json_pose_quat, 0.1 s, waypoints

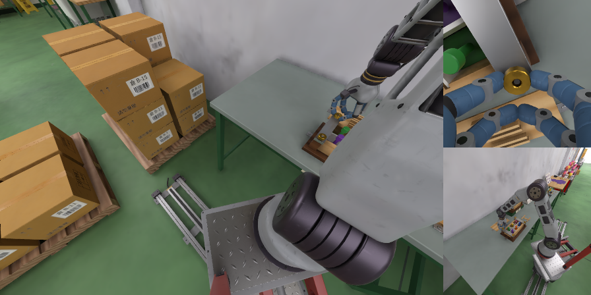R 627 -396 98, 2 -9 -100, 99 16 0, 21, tips 18 -18 146, 18 19 146, -18 6 142, -18 -5 142. Base. Camera 292 175 519, 54 -12 -83, -21 -98 0
{"arm": {"position": [0.627, -0.396, 0.098], "rotation": [0.037, 0.648, 0.760, -0.031], "gripper": 0.021, "thumb": [0.018, -0.018, 0.146], "index": [0.018, 0.019, 0.146], "middle": [-0.018, 0.006, 0.142], "ring": [-0.018, -0.005, 0.142]}, "base": [0.000, 0.000, 0.000]}

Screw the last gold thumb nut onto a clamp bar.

{"arm": {"position": [0.617, -0.394, 0.098], "rotation": [0.023, 0.870, 0.490, -0.042], "gripper": 0.006, "thumb": [0.018, 0.000, 0.138], "index": [0.018, -0.007, 0.135], "middle": [-0.018, -0.006, 0.136], "ring": [-0.018, 0.007, 0.136]}, "base": [0.001, 0.000, 0.000]}
